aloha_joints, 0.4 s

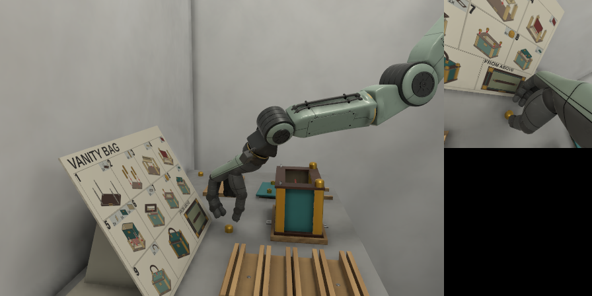R joints -34 36 46 -32 -60 62, 699 318 51, 0 0 -100, 96 -29 0, 32, tips 19 31 149, 31 81 150, 9 81 150, -14 48 80. Torso joints 784. Base. Camera 389 1086 373, 38 -91 -18, -92 -39 -1
[-0.594, 0.620, 0.799, -0.566, -1.051, 1.080, 0.27, 0.019, 0.031, 0.149, 0.031, 0.081, 0.150, 0.009, 0.081, 0.150, -0.014, 0.048, 0.080, 0.784, 0.000, 0.000, 0.000]

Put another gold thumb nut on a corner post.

[-0.595, 0.624, 0.757, -0.578, -1.020, 1.105, 0.28, 0.019, 0.030, 0.149, 0.031, 0.081, 0.150, 0.009, 0.081, 0.150, -0.014, 0.048, 0.080, 0.784, 0.000, 0.000, 0.000]
